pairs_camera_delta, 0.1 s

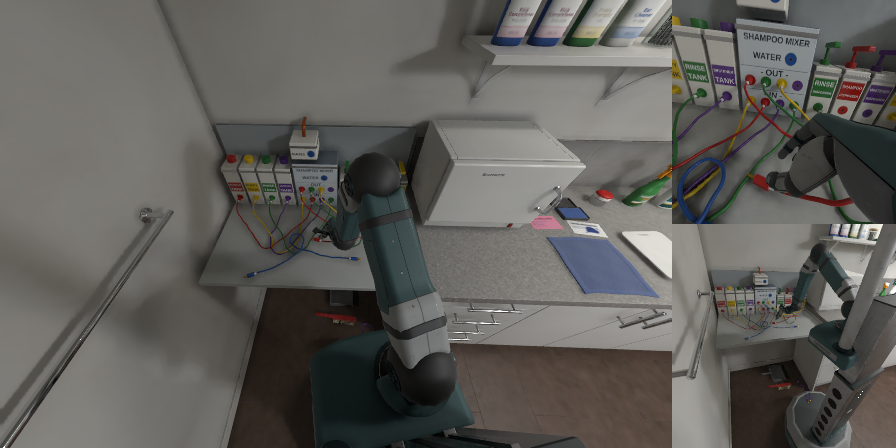R -59 37 959, -53 39 75, 31 -74 60, 13, tips 15 27 124, 15 67 126, 6 44 74. Base. Head -10 49. Camera 1661, 0 -65 -76

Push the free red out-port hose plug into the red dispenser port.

position x=-11 y=+13 z=+12 rotation rx=+0.0 ry=-0.6 rz=-1.5 grip=+1 thumb thumb_x=+0 thumb_y=-1 thumb_z=+0 index index_x=+0 index_y=+0 index_z=+0 middle middle_x=+0 middle_y=+0 middle_z=+0 | base forward=+0 left=+0 turn_left=+0.0 | head pan=-0.1 tilt=+0.0
